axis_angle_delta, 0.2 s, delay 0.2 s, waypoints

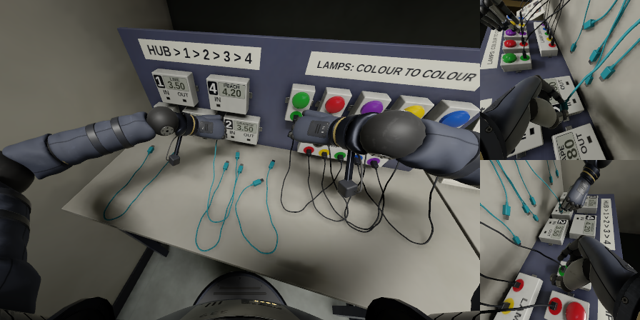R 486 -185 1023, 68 -29 -67, 39 92 -1, 18, tips 15 24 124, 15 70 125, 6 43 74, -10 41 66, -21 39 59. L 598 79 944, 74 -7 -67, 10 100 0, 4, tips 15 -33 124, 17 -59 125, 6 -44 63, -10 -42 57, -22 -42 51. Base. Head 0 48. Camera 130 0 1323, 67 0 -74, 0 -100 0

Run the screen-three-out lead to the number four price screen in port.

right position: 3.5 8.5 -3.9; rotation: 0.00 -0.03 -1.00 9.7; gripper: 1.8; thumb: 0.0 0.0 0.0; index: 0.0 0.0 0.0; middle: 0.0 0.0 0.0; ring: 0.0 0.0 0.0; little: 0.0 0.0 0.0
left position: -0.8 6.9 6.9; rotation: -0.54 0.46 -0.71 0.5; gripper: 0.0; thumb: 0.3 -1.6 -0.5; index: 0.2 1.5 -0.6; middle: 0.0 0.0 0.0; ring: -0.1 -0.1 -0.1; little: 0.0 0.0 -0.1
